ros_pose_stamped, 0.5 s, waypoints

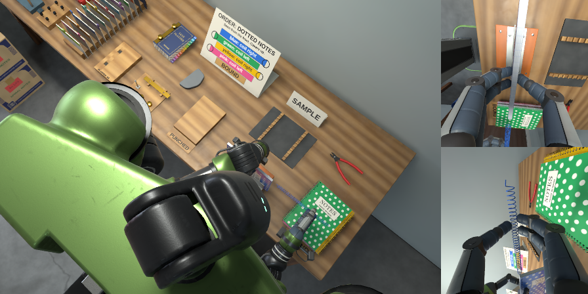R 369 -132 169, 97 -1 -25, -25 -3 -97, 7, tips 0 -13 144, 12 12 146, -12 12 146. L 380 114 151, 0 0 -100, 100 -2 0, 4, tips 0 10 144, 12 -11 146, -12 -11 146. Base. Camera 33 -53 1336, 26 23 -94, 65 -76 -1
right_pose: {position: {x: 0.3689, y: -0.1315, z: 0.1687}, orientation: {x: -0.568, y: 0.551, z: -0.442, w: 0.424}}
right_gripper: {position: 0.0074}
right_thumb: {thumb_x: 0.0000, thumb_y: -0.0128, thumb_z: 0.1442}
right_index: {index_x: 0.0115, index_y: 0.0116, index_z: 0.1459}
right_middle: {middle_x: -0.0115, middle_y: 0.0117, middle_z: 0.1460}
left_pose: {position: {x: 0.3796, y: 0.1141, z: 0.1511}, orientation: {x: -0.714, y: -0.700, z: -0.001, w: 0.001}}
left_gripper: {position: 0.0042}
left_thumb: {thumb_x: 0.0000, thumb_y: 0.0105, thumb_z: 0.1444}
left_index: {index_x: 0.0115, index_y: -0.0107, index_z: 0.1462}
left_middle: {middle_x: -0.0115, middle_y: -0.0111, middle_z: 0.1457}
base: {forward: 0.0000, left: 0.0000, turn_left: 0.000}

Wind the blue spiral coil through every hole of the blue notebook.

right_pose: {position: {x: 0.3697, y: -0.1312, z: 0.1692}, orientation: {x: -0.569, y: 0.546, z: -0.442, w: 0.428}}
right_gripper: {position: 0.0000}
right_thumb: {thumb_x: 0.0000, thumb_y: -0.0055, thumb_z: 0.1413}
right_index: {index_x: 0.0115, index_y: 0.0057, index_z: 0.1439}
right_middle: {middle_x: -0.0115, middle_y: 0.0049, middle_z: 0.1432}
left_pose: {position: {x: 0.3796, y: 0.1142, z: 0.1512}, orientation: {x: -0.714, y: -0.700, z: -0.001, w: 0.000}}
left_gripper: {position: 0.0098}
left_thumb: {thumb_x: 0.0000, thumb_y: 0.0138, thumb_z: 0.1447}
left_index: {index_x: 0.0115, index_y: -0.0141, index_z: 0.1465}
left_middle: {middle_x: -0.0115, middle_y: -0.0146, middle_z: 0.1462}
base: {forward: -0.0001, left: 0.0000, turn_left: 0.000}
